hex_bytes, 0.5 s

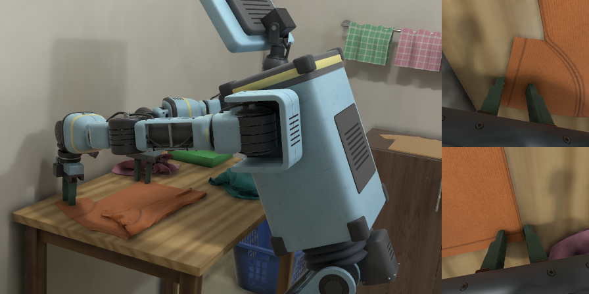R -213 647 1914, -1 100 1, -90 -1 43, 29. L -403 647 1673, 0 100 -1, 57 -1 -82, 34. Base. Camera 1461, 2 26 97, 100 -8 0

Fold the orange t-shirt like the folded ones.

7FE7FE8138027FF7EBBF47FA7FA819800800800B01800800800
